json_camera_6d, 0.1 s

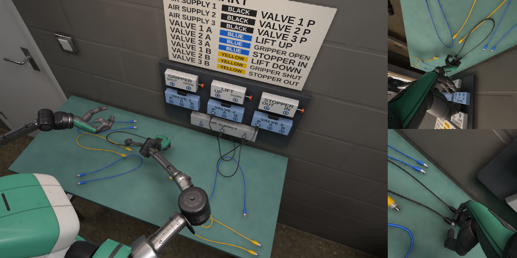R -164 107 1289, 0 60 80, 27 -77 58, 12, tips 17 28 106, 18 66 108, 6 43 74, -10 41 66, -21 39 60. L -345 -62 1087, 72 -58 38, -43 -81 -41, 29, tips 15 -25 124, 24 -69 126, 6 -69 125, -10 -40 66, -21 -39 60. Base. Camera 1104, -1 -59 -80
{"right": {"position": [-0.164, 0.107, 1.289], "rotation": [-0.962, -0.216, 0.165, 0.272, -0.770, 0.576], "gripper": 0.012, "thumb": [0.017, 0.028, 0.106], "index": [0.018, 0.066, 0.108], "middle": [0.006, 0.043, 0.074], "ring": [-0.010, 0.041, 0.066], "little": [-0.021, 0.039, 0.060]}, "left": {"position": [-0.345, -0.062, 1.087], "rotation": [-0.540, -0.133, 0.831, -0.429, -0.806, -0.407], "gripper": 0.029, "thumb": [0.015, -0.025, 0.124], "index": [0.024, -0.069, 0.126], "middle": [0.006, -0.069, 0.125], "ring": [-0.010, -0.040, 0.066], "little": [-0.021, -0.039, 0.060]}, "base": [0.000, 0.000, 0.000]}

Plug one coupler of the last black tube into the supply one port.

{"right": {"position": [-0.164, 0.111, 1.292], "rotation": [-0.962, -0.216, 0.165, 0.272, -0.770, 0.576], "gripper": 0.012, "thumb": [0.017, 0.028, 0.106], "index": [0.018, 0.066, 0.107], "middle": [0.006, 0.043, 0.074], "ring": [-0.010, 0.041, 0.066], "little": [-0.021, 0.039, 0.060]}, "left": {"position": [-0.345, -0.062, 1.087], "rotation": [-0.540, -0.133, 0.831, -0.429, -0.806, -0.408], "gripper": 0.029, "thumb": [0.015, -0.025, 0.124], "index": [0.024, -0.069, 0.125], "middle": [0.006, -0.069, 0.125], "ring": [-0.010, -0.040, 0.066], "little": [-0.021, -0.040, 0.059]}, "base": [0.000, 0.000, 0.000]}
